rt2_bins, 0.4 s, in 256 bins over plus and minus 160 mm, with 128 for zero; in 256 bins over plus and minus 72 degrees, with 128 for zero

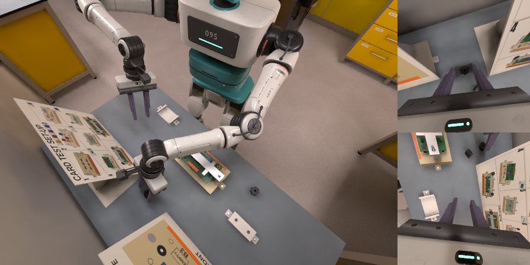R 457 -128 145, 32 9 -94, 83 -51 24, 40. L 676 57 58, 34 -12 -93, -34 -94 0, 55. Base. Camera 679 283 754, -40 -25 -88, -54 84 1

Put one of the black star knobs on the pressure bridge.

0 128 128 128 128 128 128 176 128 128 106 128 127 128 146 128 128 128
